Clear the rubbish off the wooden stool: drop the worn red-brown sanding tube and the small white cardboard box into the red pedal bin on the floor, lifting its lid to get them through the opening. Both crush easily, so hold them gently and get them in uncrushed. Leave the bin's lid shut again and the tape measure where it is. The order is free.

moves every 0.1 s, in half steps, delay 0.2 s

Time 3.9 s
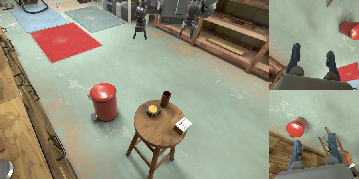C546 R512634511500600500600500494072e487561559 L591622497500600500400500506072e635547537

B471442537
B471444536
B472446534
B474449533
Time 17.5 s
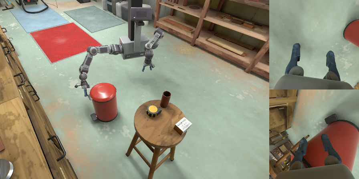C546 R390772483519570431482572567038e401695563 L538735541500600500405500468072e564660594

R523430487469476488500e491508509
R519442491475480490500
R512462493482486493500
R508476495
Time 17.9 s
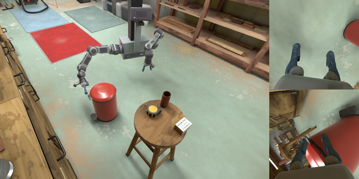C546 R393760480532556423479583551038e401695564 L538735541500600500405500468072e564660594

R506488498494496498500
R502494500
hold
hold
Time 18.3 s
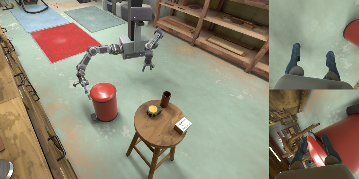C546 R395755479539548421478588543038e400697565 L538735541500600500405500468072e564660594

hold
R509504489
R517508477
R524514467500498498500
R526518462
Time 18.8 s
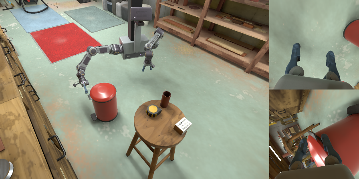C546 R395755478539548421479588543038e400697565 L538735541500600500405500468072e564660594

R524520461
R518520465
R514516473
R509512481
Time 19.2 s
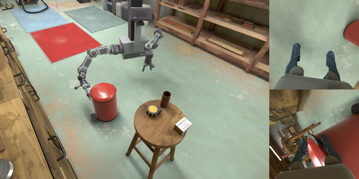C546 R400758472540548422479588543038e401701562 L538735541500600500405500468072e564660594

R507498488496498504500
R502482494492492507496
R502466498487486511500
R504454502483480513482
